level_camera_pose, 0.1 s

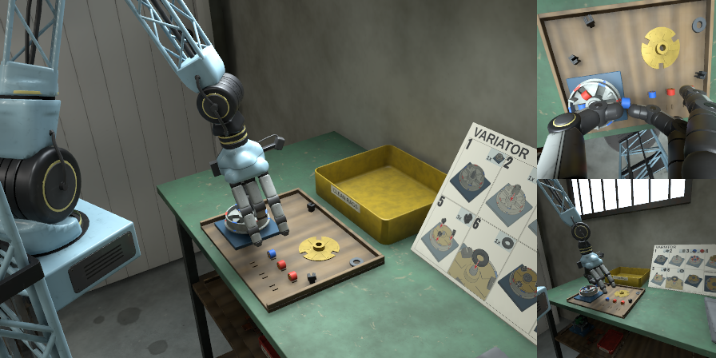R -81 668 1072, 17 98 0, 28 -5 -96, 6, tips 0 -17 158, 30 95 176, 0 13 160, -30 95 176. Camera 759, -4 48 88, 100 9 0
R480667518517598500528495404006t500500500i500500500m500500500r500500500

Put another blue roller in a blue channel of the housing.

R478668525519598496508495400000t500504498i500501500m500493496
